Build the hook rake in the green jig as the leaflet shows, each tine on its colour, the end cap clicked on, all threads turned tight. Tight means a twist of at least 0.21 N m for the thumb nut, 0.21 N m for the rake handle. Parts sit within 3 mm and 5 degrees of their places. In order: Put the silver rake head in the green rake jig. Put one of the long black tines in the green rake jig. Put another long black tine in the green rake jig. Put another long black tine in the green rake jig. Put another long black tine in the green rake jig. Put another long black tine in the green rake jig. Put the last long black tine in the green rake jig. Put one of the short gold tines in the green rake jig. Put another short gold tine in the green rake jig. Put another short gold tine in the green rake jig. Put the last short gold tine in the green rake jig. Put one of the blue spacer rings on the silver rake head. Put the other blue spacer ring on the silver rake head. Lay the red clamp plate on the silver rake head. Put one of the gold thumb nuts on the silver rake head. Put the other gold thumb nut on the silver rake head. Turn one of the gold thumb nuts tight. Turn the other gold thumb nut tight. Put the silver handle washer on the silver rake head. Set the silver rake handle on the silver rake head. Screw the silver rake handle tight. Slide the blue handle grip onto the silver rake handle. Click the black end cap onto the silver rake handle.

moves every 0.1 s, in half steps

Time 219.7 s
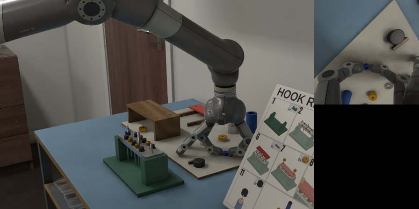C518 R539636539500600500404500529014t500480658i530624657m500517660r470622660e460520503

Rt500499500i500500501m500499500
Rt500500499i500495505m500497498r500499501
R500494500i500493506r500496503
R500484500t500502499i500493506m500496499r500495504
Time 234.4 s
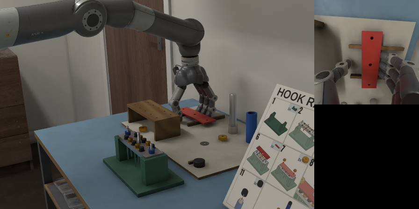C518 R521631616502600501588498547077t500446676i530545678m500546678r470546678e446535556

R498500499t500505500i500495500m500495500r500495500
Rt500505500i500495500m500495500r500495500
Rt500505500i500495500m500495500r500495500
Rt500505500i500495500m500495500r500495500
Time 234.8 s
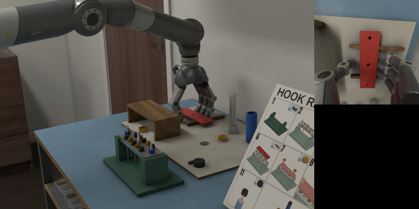C518 R521631616501600501588498547066t500451676i530539678m500540678r470541678e446535556

Rt500505500i500495500m500495500r500495500
Rt500505500i500495500m500495500r500495500
Rt500505500i500495500m500495500r500495500
Rt500505500i500495500m500495500r500495500
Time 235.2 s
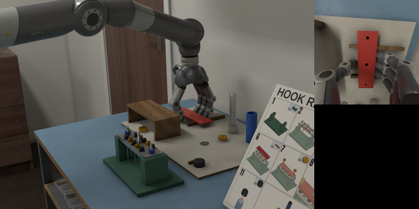C518 R521630616501600501588498547056t500455676i530534678m500535678r470535678e446535556

Rt500505500i500495500m500495500r500495500
Rt500505500i500495500m500495500r500495500
Rt500505500i500495500m500495500r500495500
Rt500505500i500495500m500495500r500495500
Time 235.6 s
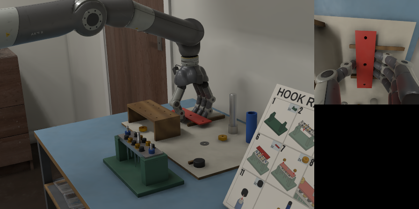C518 R521630616501600501588498547048t500459676i530530678m500530678r470531678e446535556

Rt500501500i500499500m500501500r500499500
Rt500507499i500497499m500498499r500497499
Rt500513497i500495498m500495498r500495498
Rt500517496i500492498m500492498r500492498
Rr500492498
Rt500516496i500491498m500492498r500491498
hold
R500496500
R500472497
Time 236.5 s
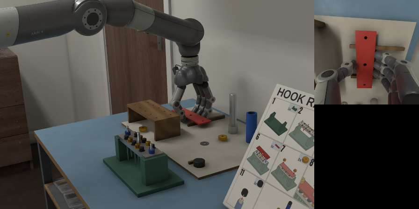C518 R521630616501600501588499547045t500461676i530528678m500529678r470529678e446534556

R498446490
R491434470500502500500
R484436450e499396450
R478442433
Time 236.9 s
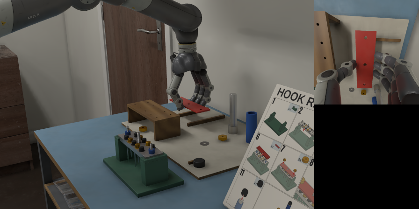C518 R519616608502600501588498547045t500461676i530528678m500529678r470529678e446517549

R472448417
R467456408
R466464402
R467470401499502502500
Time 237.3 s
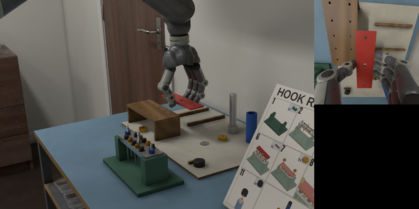C518 R512608587502600501589497546045t500461676i530528678m500529678r470529678e442494535

R467474401
R468478401
R466482400
R467486398
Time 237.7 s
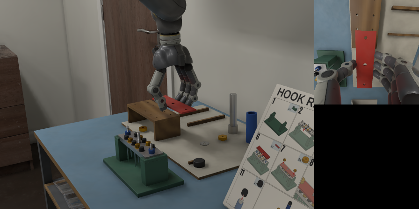C518 R505604568502600501589497546045t500461676i530528678m500529678r470529678e435479521

R467486398500502503500
R467488398
R467492398499502502500
R468494401
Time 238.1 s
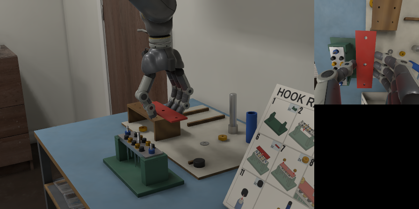C518 R497601543502600502589497545045t500461676i530528678m500529678r470529678e428470509

R468496404
R474502419
R480506442e489492470
R488506467
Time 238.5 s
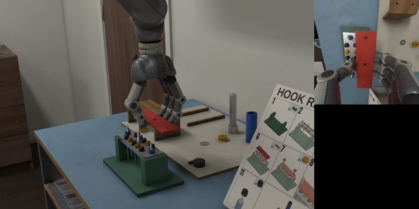C518 R492602528502600502589498545045t500461676i530528678m500529678r470529678e423465501

hold
hold
hold
R497500497
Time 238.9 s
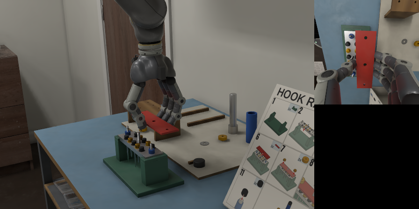C518 R491602526501600501589498545045t500461676i530528678m500529678r470529678e423465500

R480500489
R463502482
R455504479
R460508483
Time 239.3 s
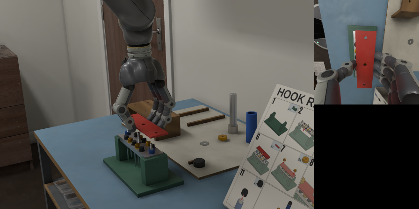C518 R484603522502600501589498545045t500461676i530528678m500529678r470529678e419463499

R473514488
R488518493
R497518497500502503500
R500516500
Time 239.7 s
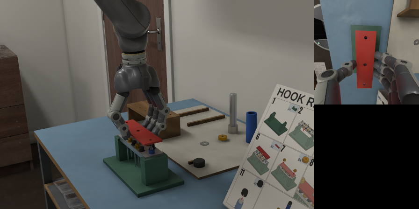C518 R481607521501600501590499544045t500461676i530528678m500529678r470529678e419463499

R500514500500500500500
R500514500
R500516500
R500516500
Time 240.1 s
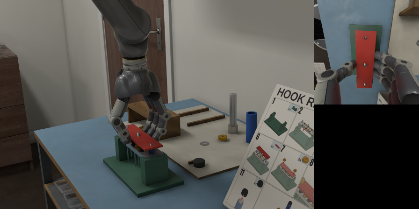C518 R481610521501600501590499544045t500461676i530528678m500529678r470529678e421464499

hold
hold
hold
R500502500t500508499i500495499m500496500r500496499
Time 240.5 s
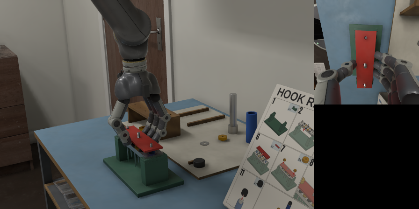C518 R481611521501600501590499544045t500461676i530528678m500529678r470529678e422465499

R500502500t500501500i500499500m500499500r500499500
Rt500498500i500501500m500501500r500502500
Rt500497500i500503500m500503500r500503500
Rt500497500i500504500m500504500r500504500
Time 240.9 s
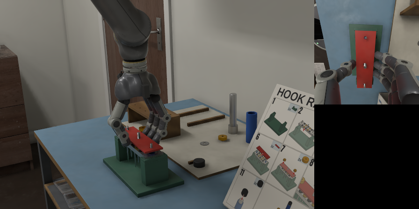C518 R481611521501600501590499544050t500458676i530530678m500531678r470532678e422465499

Rt500494500i500511500m500510500r500510500
Ri500511500m500509500
Rt500498500m500508500
Rt500502500
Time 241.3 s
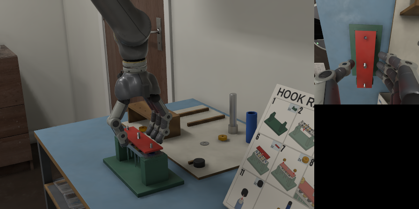C518 R481611521501600501590499544063t500454676i530540678m500540678r470540678e422465499

hold
R500490500r500501500
R500476500
R500466500
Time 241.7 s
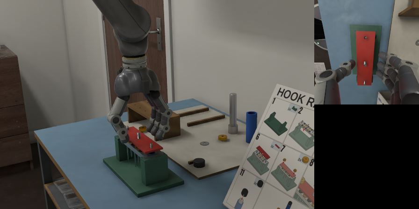C518 R481608521501600501590498544062t500456676i530542678m500541678r470541678e420464499

R500466500
R500476500
hold
hold
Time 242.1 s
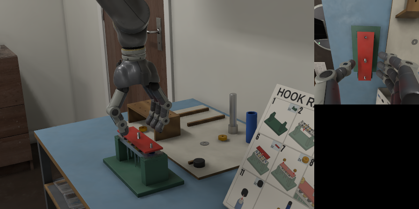C518 R481604521501600501590498544062t500456676i530542678m500541678r470541678e417462499

hold
Rt500498501i500504501m500503501r500505501
Rt500486504i500519501m500514503r500520502
Rt500468504i500550497m500532503r500550497
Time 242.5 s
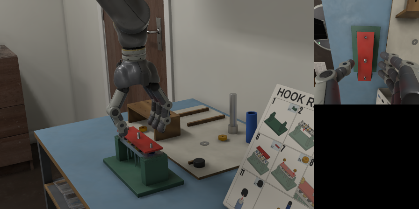C518 R481604521501600501590499544076t500449678i530552680m500549680r470553680e417462499

Rt500456500i500569485m500540500r500569484
Rt500463497m500535497r500554484
Rt500478495i500533484m500521496r500534483
Rt500490497i500517487r500517488
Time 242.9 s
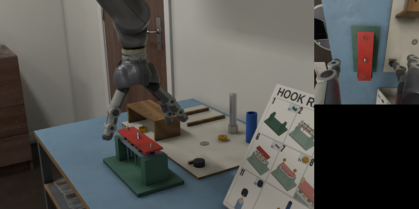C518 R481604521501600501590499544152t500411678i530614666m500587679r470614665e417462499

Rt500496498i500510491r500511492
hold
R486498504498502499500t500508499m500492500
R463496514494504498500t500511499m500488500
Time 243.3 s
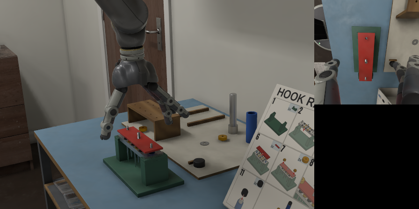C518 R480604521501600501590498543152t500409676i530619662m500589678r470625657e416461499

R441500534491506498500t500511500m500488500
R431508559490508497500t500509499m500489499
R431516575488510495500t500508500m500489500
R434522583488510495500t500507500m500489500
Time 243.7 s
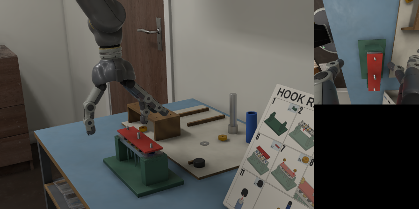C518 R464606535504600492593499537124t500423676i530619662m500571678r470624658e410458510

R438524589490508497500t500507500m500488500
R442528590490508497500t500507500m500488500
R446532591488508495500t500507499m500488500e507520573
R451534592488508495500t500508499m500488500
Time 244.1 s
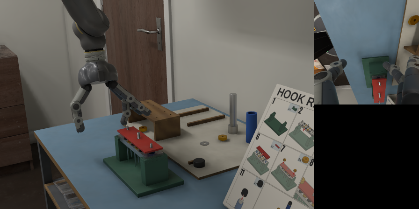C518 R452612555507598483595499531102t500431676i530619662m500557678r470624658e410461526

R456540591490510497500t500508500m500488500
R464546592491510495500t500509500m500488495
R478548580491508495500t500510500m500488489
R496548561492506494500t500510500m500487483
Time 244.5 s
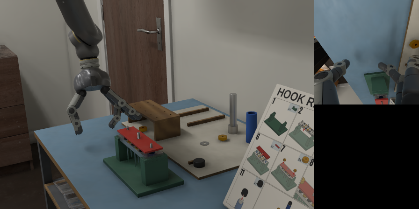C518 R446622573508596475597498524076t500441676i530619662m500540671r470624658e412470545

R506544536495506496500t500510500m500489487
R507540511498502499500t500509499m500490492
R505528497t500511493m500490498
Rt500512488m500489499
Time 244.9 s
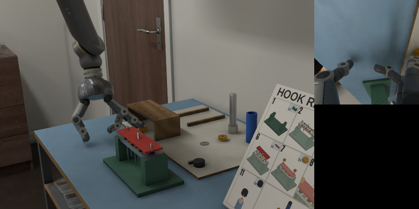C518 R447630576509596473597497522055t500451675i530619662m500529660r470624658e415478553

Rt500512485m500495500
Rt500513487m500495500
Rt500510492m500497500
Rt500507497
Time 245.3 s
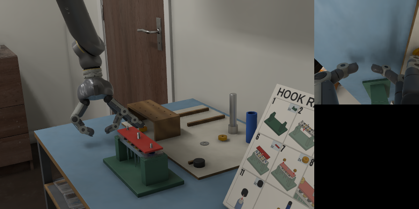C518 R447630576509596473597497522032t500467658i530619662m500522660r470624658e415477553

Rt500505500
Rt500505501
Rt500507500
hold
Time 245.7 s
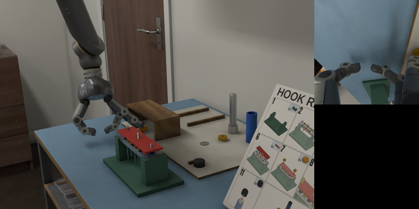C518 R447630576509596473597497522025t500472658i530619662m500521660r470624658e415477553

Rt500501500m500499500
Rt500502499i500504496m500495498r500499501
Rt500499500i500506495m500499500r500501499
R509504508t500502500i500505496m500501500
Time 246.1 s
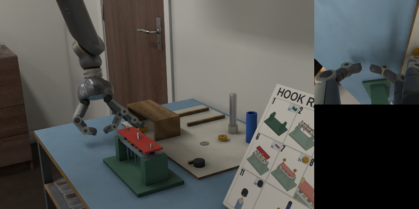C518 R447630576509596473597497522019t500475658i530619662m500518659r470624658e415477553

R522506518t500502500r500501499
R523508519i500503497
R517508511
R509506505r500502498
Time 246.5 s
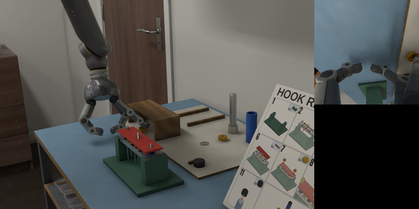C518 R451632579509596473597497522020t500477658i530624657m500520660r470623659e417481555

hold
hold
hold
R493502496
R485504493
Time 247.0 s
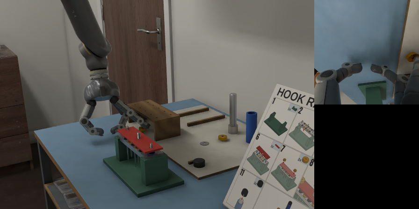C518 R451632579509596473597497522020t500477658i530625657m500520660r470623659e417481555

R482502490
R482500490
R489500494i500499501
R497498497
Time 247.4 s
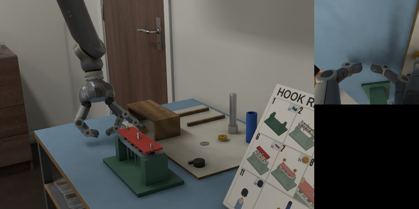C518 R448632577509596473597497522020t500477658i530626656m500520660r470623659e416480555

R500492500
R500484500
R500480500
R500482500
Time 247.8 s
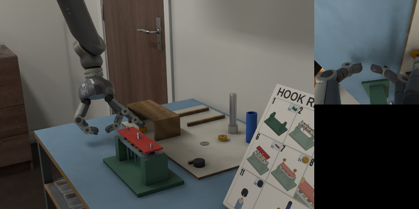C518 R448630577509596473597497522020t500477658i530625657m500520660r470623659e415478553

R500490500
hold
hold
R510512503
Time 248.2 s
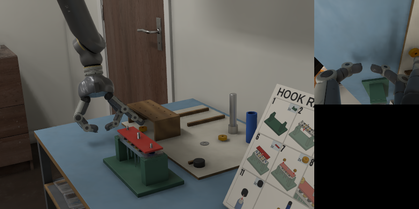C518 R447628577509596473597497522020t500477658i530625657m500520660r470623659e414477553

R518522507
R515522507
R506516502
R500508500
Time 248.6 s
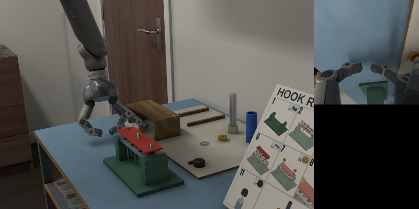C518 R450632578509596473597497522020t500477658i530625657m500520660r470623659e417481555

hold
R500502500
hold
hold
R494502498
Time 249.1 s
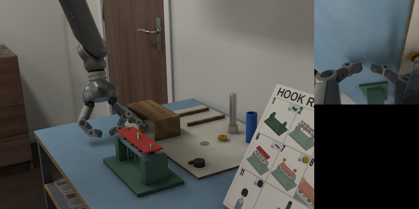C518 R450633578510596474597496522020t500477658i530626656m500520660r470623659e416481555

R489502494i500498502
R488500493
R488500493
R488500493
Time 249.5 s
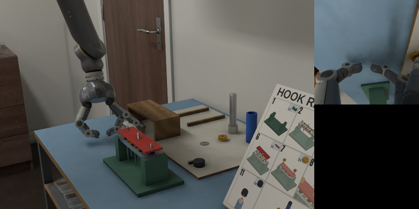C518 R448633577510596474597496522020t500477658i530626655m500520660r470623659e415480555

R489500494
R493502496i500498502
R497500497
R500488500i500496503
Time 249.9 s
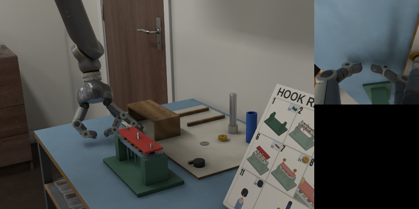C518 R446633576510596474597496522020t500477658i530626655m500520660r470623659e415479555

R500476500i500496503
R500482500i500499501
R500494500i500502498
hold
